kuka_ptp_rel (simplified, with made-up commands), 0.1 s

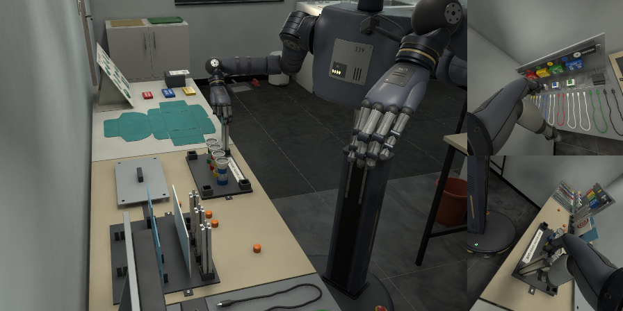R joints -50 30 59 104 93 -96 -95, 139 -503 965, 0 2 -100, 49 87 1, 29, tips 14 25 124, 23 68 125, 6 69 125, -10 41 61, -22 39 55. L joints 99 58 -72 92 75 -84 33, 599 330 1325, 0 0 -100, -100 0 0, 96, tips 15 12 123, 21 -106 124, 4 -106 125, -13 -107 122, -28 -104 102. Torso joints 849. Base. Camera 1202 595 1638, -63 -62 -48, -70 71 1

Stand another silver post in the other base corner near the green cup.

R: GRIP(29.4)
R: SET_little({little_x 0.1, little_y 0.7, little_z 1.2})
